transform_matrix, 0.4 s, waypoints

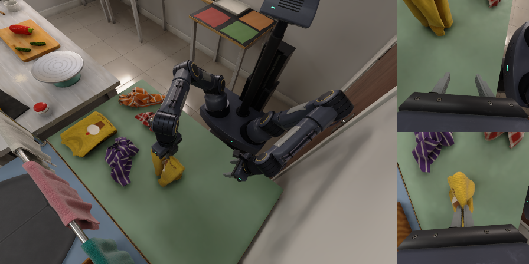R 577 -47 1022, 4 0 -100, -100 1 -4, 4. L 414 174 940, 8 -46 -88, -98 -17 1, 60. Base. Camera 770 219 1747, -43 -29 -86, -65 75 7
right matrix: -0.005 -0.999 0.042 0.577 -1.000 0.005 -0.002 -0.047 0.002 -0.042 -0.999 1.022; gripper: 0.004
left matrix: 0.155 -0.985 0.077 0.414 -0.869 -0.173 -0.464 0.174 0.470 0.005 -0.883 0.940; gripper: 0.060
base: 0.000 0.000 0.000

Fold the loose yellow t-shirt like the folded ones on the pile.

right matrix: -0.005 -1.000 0.015 0.536 -1.000 0.005 -0.002 -0.048 0.002 -0.015 -1.000 1.001; gripper: 0.003
